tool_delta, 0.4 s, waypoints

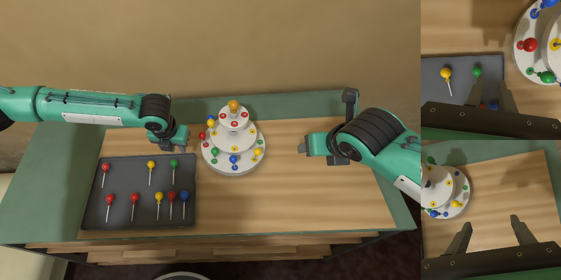R 232 521 308, -1 90 44, 100 0 2, 70. L -146 640 393, 7 99 10, 98 -5 -20, 27. Base. Camera 763, -6 83 55, 100 7 0

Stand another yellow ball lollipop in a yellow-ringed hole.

R500500500 L472453510502459488499 B500500500
